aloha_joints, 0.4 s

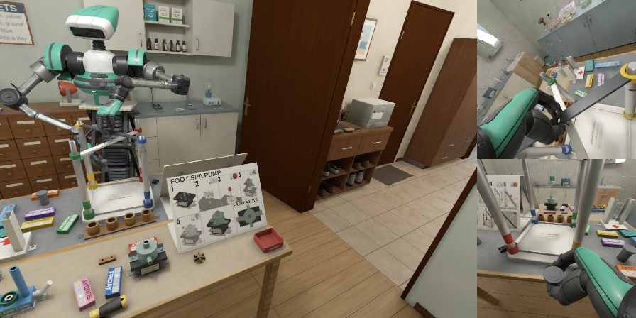R joints 39 44 -100 111 -16 -37 122, 295 20 97, -7 57 -82, 99 12 -1, 20, tips 15 27 124, 25 62 125, 6 63 125, -10 43 56, -22 42 51. L joints 71 55 -70 108 67 -63 23, 509 149 373, 0 1 -100, -87 49 1, 16, tips 15 -30 124, 24 -61 125, 7 -61 125, -10 -43 56, -22 -42 51. Torso joints 418. Base. Camera 1582 509 772, -88 19 -44, 17 98 8
[1.241, 0.959, -1.215, 1.884, 1.164, -1.108, 0.406, 0.17, 0.015, -0.030, 0.124, 0.024, -0.061, 0.125, 0.007, -0.061, 0.125, -0.010, -0.043, 0.056, -0.022, -0.042, 0.051, 0.683, 0.766, -1.737, 1.937, -0.288, -0.642, 2.136, 0.21, 0.015, 0.027, 0.124, 0.025, 0.062, 0.125, 0.006, 0.063, 0.125, -0.010, 0.043, 0.056, -0.022, 0.042, 0.051, 0.418, 0.000, 0.000, 0.000]

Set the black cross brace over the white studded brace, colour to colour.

[1.198, 0.959, -1.232, 1.878, 1.123, -1.065, 0.413, 0.01, 0.017, -0.059, 0.113, 0.022, -0.047, 0.120, 0.005, -0.048, 0.118, -0.011, -0.043, 0.056, -0.022, -0.042, 0.051, 0.683, 0.766, -1.737, 1.937, -0.288, -0.642, 2.136, 0.05, 0.017, 0.045, 0.119, 0.022, 0.053, 0.123, 0.006, 0.055, 0.122, -0.010, 0.043, 0.056, -0.022, 0.042, 0.050, 0.418, 0.000, 0.000, 0.000]
